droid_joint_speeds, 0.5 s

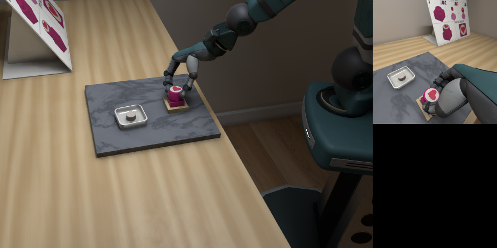R joints -6 -1 136 5 56, 508 87 65, 20 53 -83, 80 -58 -17, 31, tips 16 24 124, 21 70 125, 4 70 125. Torso joints 468. Camera 418 901 628, 5 -77 -64, -99 -11 5

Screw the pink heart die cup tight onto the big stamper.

[-0.02, 0.07, -0.20, 0.33, -0.45, 0.56, 0.000, -0.042, 0.007, 0.002, 0.028, 0.004, -0.001, 0.021, 0.000, 0.000]
